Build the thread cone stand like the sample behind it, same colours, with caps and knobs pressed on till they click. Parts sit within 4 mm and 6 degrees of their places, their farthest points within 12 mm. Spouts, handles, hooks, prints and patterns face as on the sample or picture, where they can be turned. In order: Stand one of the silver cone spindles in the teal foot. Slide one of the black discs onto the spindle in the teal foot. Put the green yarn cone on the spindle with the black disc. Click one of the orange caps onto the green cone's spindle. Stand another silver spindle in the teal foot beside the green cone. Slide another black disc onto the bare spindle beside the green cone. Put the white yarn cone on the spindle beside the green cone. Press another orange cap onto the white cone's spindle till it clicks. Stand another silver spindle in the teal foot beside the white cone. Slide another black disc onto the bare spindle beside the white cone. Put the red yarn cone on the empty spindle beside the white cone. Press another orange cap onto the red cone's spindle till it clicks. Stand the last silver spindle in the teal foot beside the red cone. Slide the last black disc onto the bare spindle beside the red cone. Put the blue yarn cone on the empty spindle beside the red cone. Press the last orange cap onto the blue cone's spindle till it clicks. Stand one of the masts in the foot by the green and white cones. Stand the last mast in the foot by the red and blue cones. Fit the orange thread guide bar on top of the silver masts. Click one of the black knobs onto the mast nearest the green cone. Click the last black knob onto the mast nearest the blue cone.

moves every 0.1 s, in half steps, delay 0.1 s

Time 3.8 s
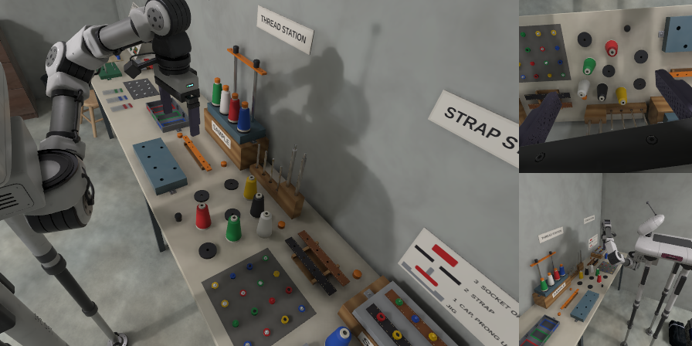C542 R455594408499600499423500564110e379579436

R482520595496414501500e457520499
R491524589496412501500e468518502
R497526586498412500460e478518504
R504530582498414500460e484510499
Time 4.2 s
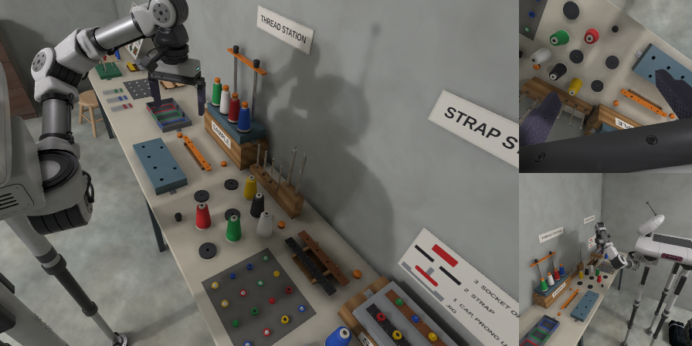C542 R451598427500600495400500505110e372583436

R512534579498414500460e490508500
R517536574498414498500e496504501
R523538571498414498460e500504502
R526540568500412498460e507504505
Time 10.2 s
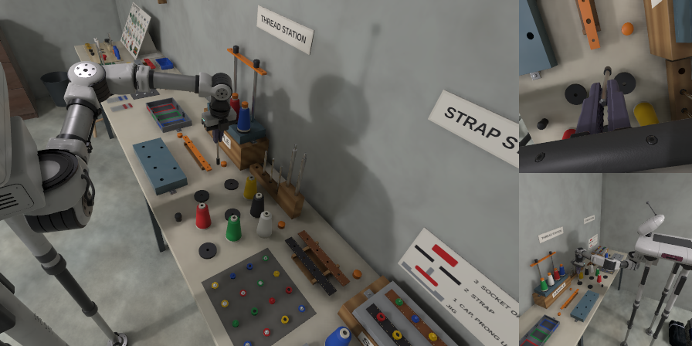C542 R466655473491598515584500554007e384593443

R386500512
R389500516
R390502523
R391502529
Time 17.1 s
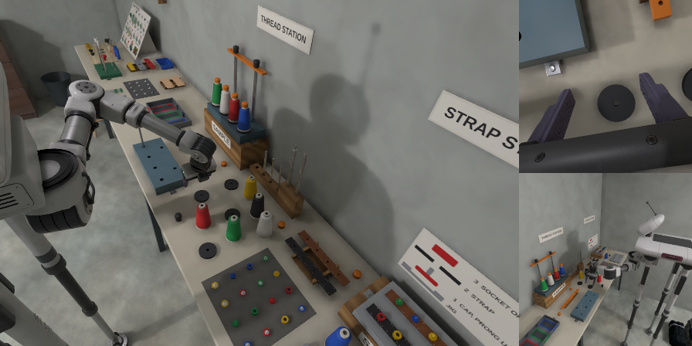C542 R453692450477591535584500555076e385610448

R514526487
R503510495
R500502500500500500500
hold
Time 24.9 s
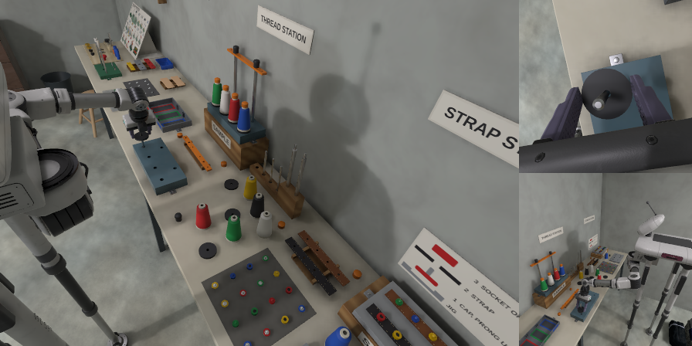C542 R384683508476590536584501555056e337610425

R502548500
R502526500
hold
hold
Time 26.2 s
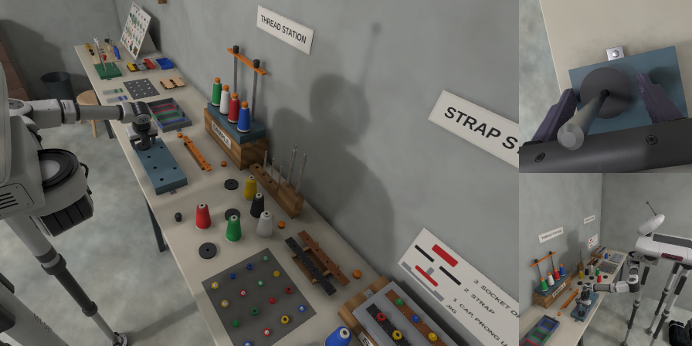C542 R384692507477590536584500555070e337614426

R500440500
R498412500
R498402500
R498408500
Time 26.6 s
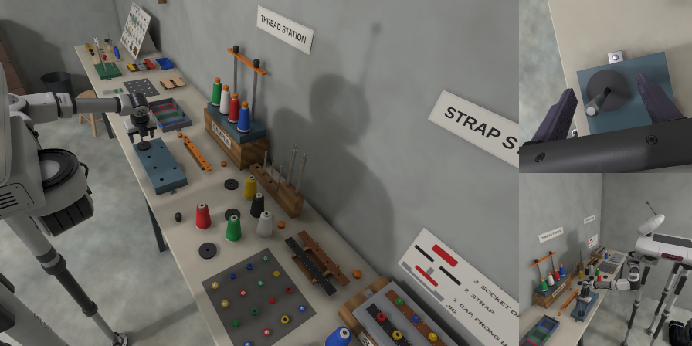C542 R384678507477590536584500555070e336605423

R502422500
R512442488498500500500
R529458470496500499500
R552474448495500497500
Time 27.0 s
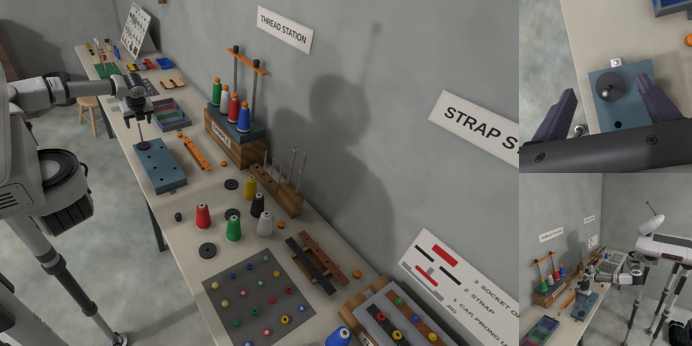C542 R385664506477590536584500555070e337599422

R569484431493500497500
R578490423493500495500
R579496421493500495496
R579500419491500495500
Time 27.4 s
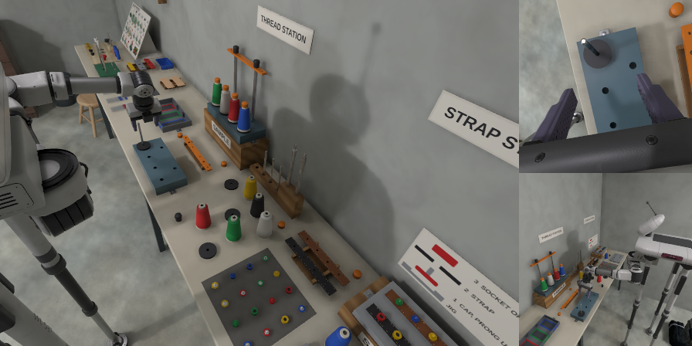C542 R401660491480593532584500554070e340594422

R579502419491500494500
R579502421491500494500
R579504421491500494500
R581506419491500494500
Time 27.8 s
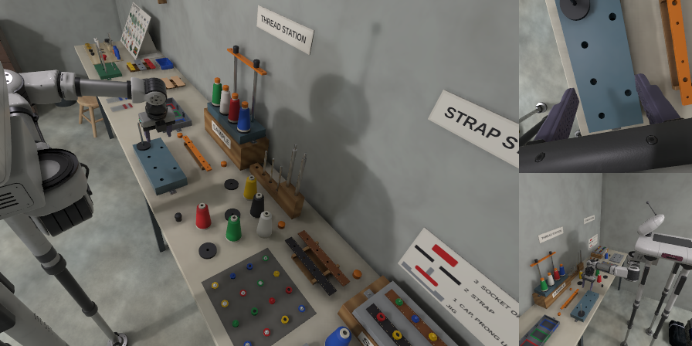C542 R417660475483595526584500554066e345593427

R579508419491500494500
R579508419489500494500
R579508421489500494500e553510535
R579510421489500494500
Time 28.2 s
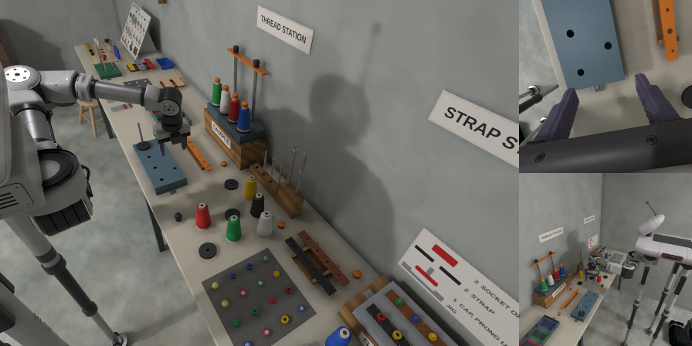C542 R432662460487597521584500555066e352593432

R579510419491500494500
R579510419491500494500
R579512419491500494500
R579514421491500494500
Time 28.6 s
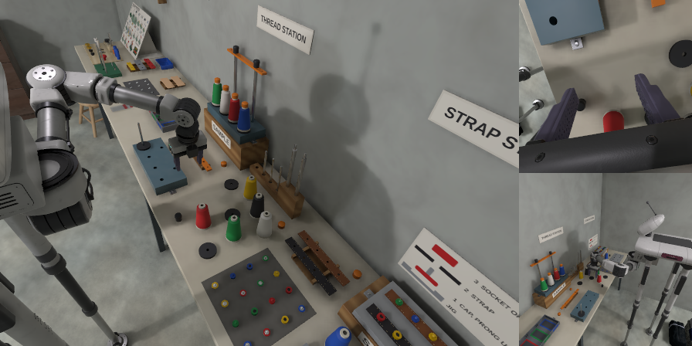C542 R451664441491599513584500555066e370594440

R579514421491500494500
R579514419491502494500
R579514419491502495500
R577518421491500495500e594520514
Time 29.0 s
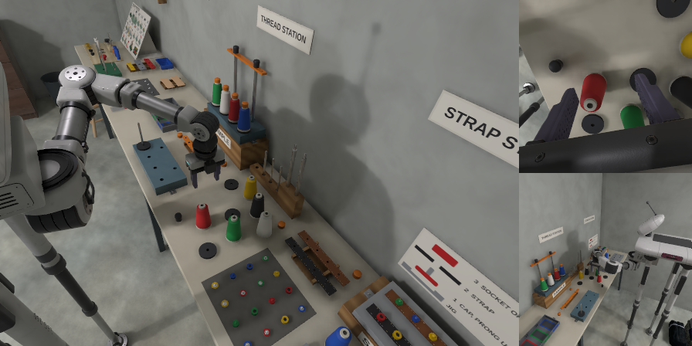C542 R466666426495600508584500554066e383596444

R577520421491500495500e593524510
R572522426493500495500
R565522434493500495500
R548522449
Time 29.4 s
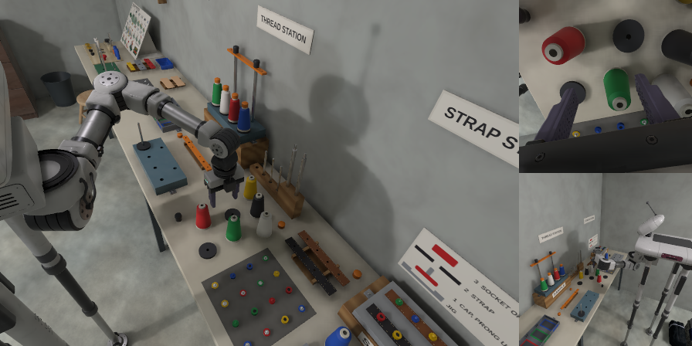C542 R484671408498600502584500554066e407600446

R533520466497500496500
R515514483
hold
hold
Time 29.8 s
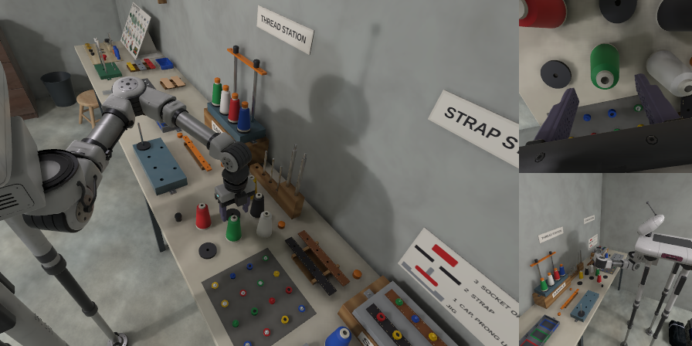C542 R490675402500600500584500554066e413602446

hold
R498518502
R497538505
R496552503
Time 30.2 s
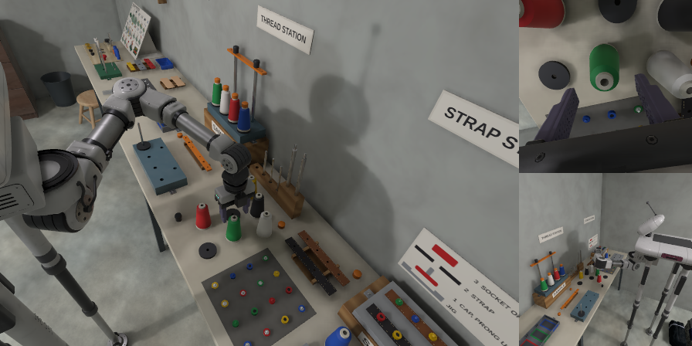C542 R490678403500600500584500554066e413604446

R498552500
R500546498
R500536500
R500520500
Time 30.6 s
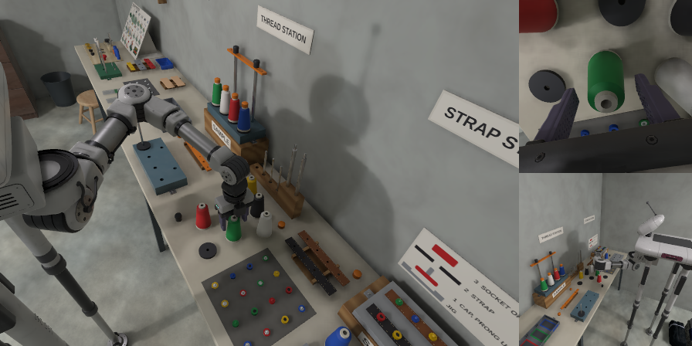C542 R490687403500600500584500554066e414607447

hold
hold
hold
R500500500498500500471
hold
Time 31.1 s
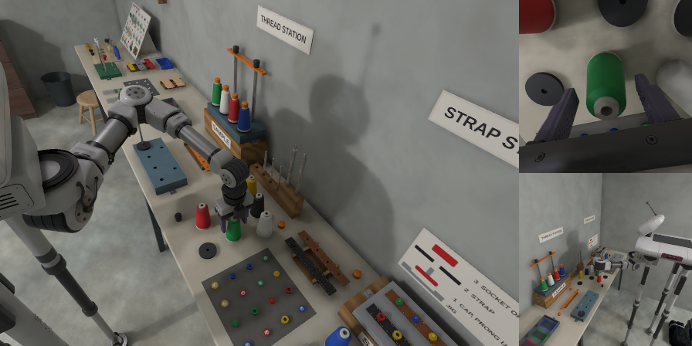C542 R490689403500600500584500554066e414609447

R500500500500500500500
hold
hold
hold
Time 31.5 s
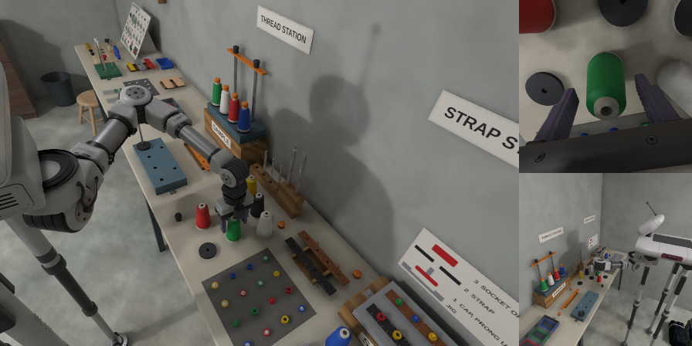C542 R490689403500600500584500554066e414609447

hold
hold
hold
hold
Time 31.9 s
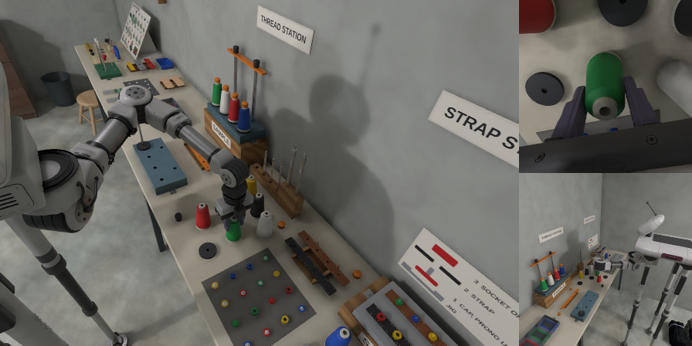C542 R490689403500600500584500554041e414609447

R500500500500500500495
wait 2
R499478506
R495456515
R484440537
R472436562e436476503
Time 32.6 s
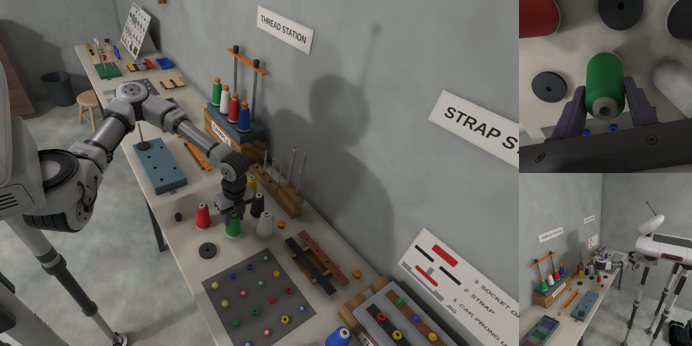C542 R488681406500600500584500554041e410605447

R461440580e418482504
R454446585
R449452588
R445456589
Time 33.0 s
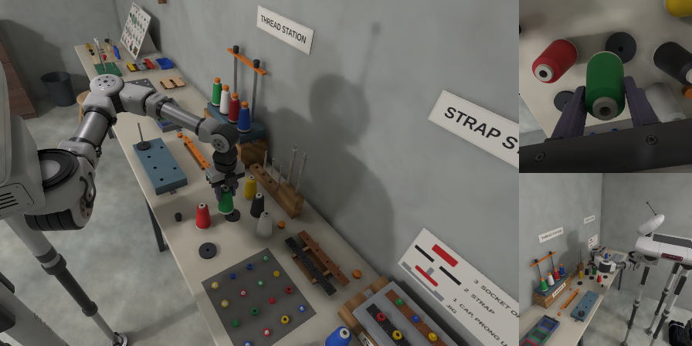C542 R480671421500600500584500554041e397602447

R440460588
R438462588
R436466586e428498484
R434468585e430500482
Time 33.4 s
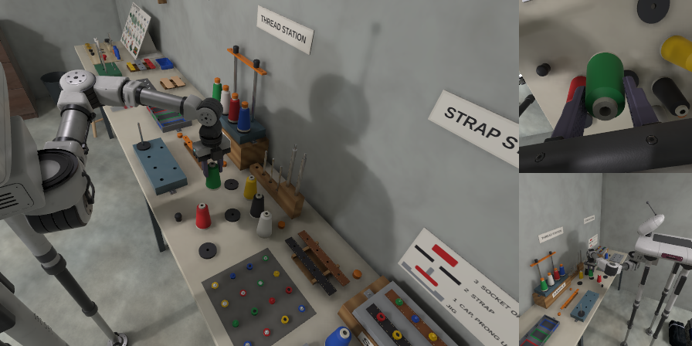C542 R466661442501600499584500554041e376599444

R429470582e433500479
R427470582e441498478
R427472580e448500479
R425474580502500502500e449500478
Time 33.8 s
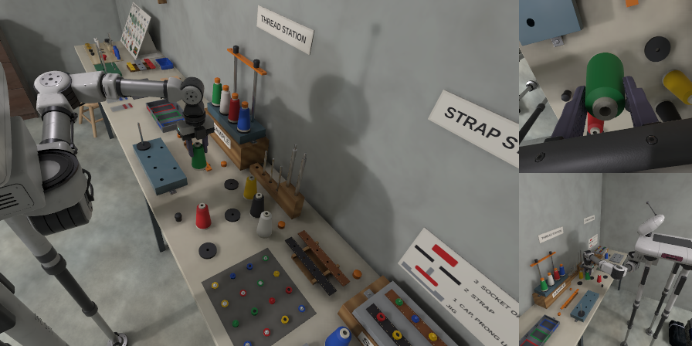C542 R452656457501600499584500554041e365599440

R423474579
R420476575
R418478574
R417480572
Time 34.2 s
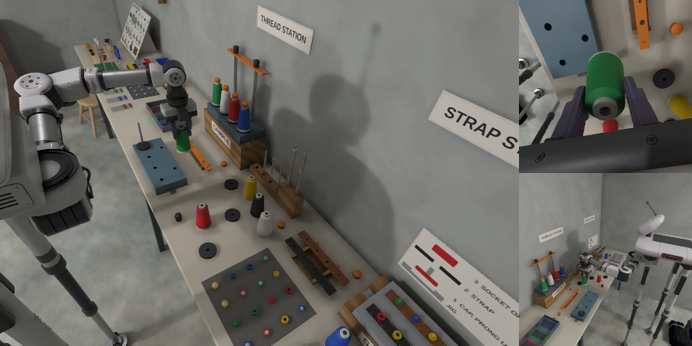C542 R434650475500600500584500554041e353599434

R415482572
R413482568500498502500
R410484567
R410486565
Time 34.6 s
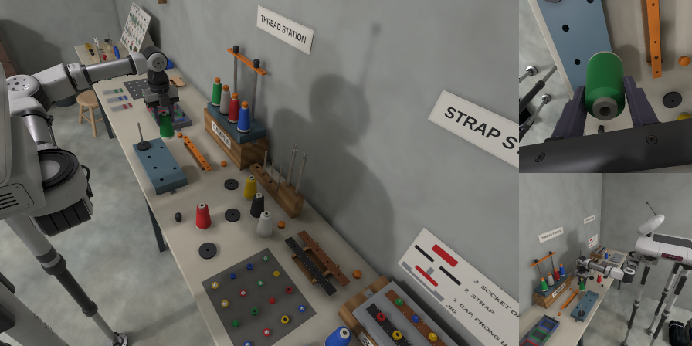C542 R418647487500600500584500555041e349599432

R407488561
R407490557500500500500
R407492551
R416496543e489512496
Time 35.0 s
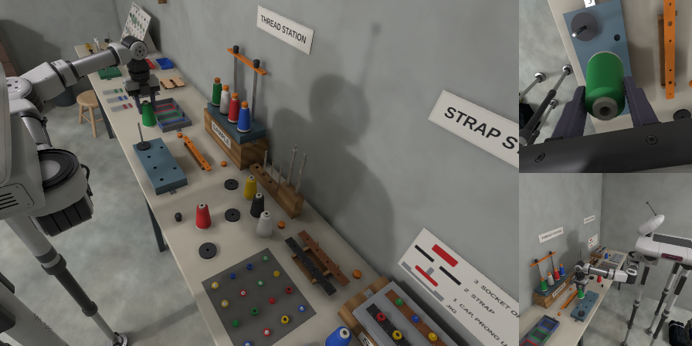C542 R398644500500600500584500555041e345600429

R435502532
R455506520
R477504508
R492502501
